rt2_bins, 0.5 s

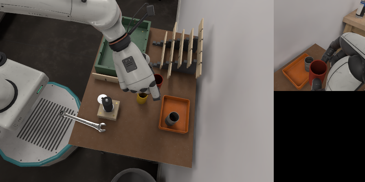R 700 226 194, 40 27 -88, 56 -83 0, 22, tips 24 37 155, 24 95 156, 9 64 89, -15 61 79, -31 60 72. Camera 701 -68 772, -8 39 -92, 93 36 7

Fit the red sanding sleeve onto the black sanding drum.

0 64 83 132 128 128 57 243 128 128 128 128 128 128 128 128 128 128 128 128 128 128 128
